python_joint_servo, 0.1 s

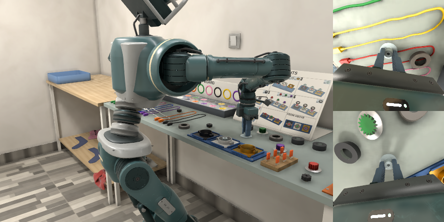R joints 90 26 -111 95 -93 69 -96, 453 -92 20, 0 0 -100, -24 -97 0, 21. L joints 75 89 -103 52 -73 69 -144, 272 736 21, -2 0 -100, 97 -25 -2, 21. Torso joints 370. Base. Camera -372 -1037 456, 41 87 -26, 90 -43 -3
right.servo_j([1.563, 0.454, -1.931, 1.662, -1.616, 1.209, -1.680])
right.gripper.move(0.021)
left.servo_j([1.317, 1.550, -1.802, 0.904, -1.277, 1.205, -2.521])
left.gripper.move(0.021)
torso.move(0.370)
base.move(0.000, 0.000, 0.000)

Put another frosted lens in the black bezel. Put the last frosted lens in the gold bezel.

right.servo_j([1.568, 0.456, -1.928, 1.666, -1.612, 1.213, -1.680])
right.gripper.move(0.015)
left.servo_j([1.321, 1.553, -1.798, 0.907, -1.283, 1.210, -2.519])
left.gripper.move(0.015)
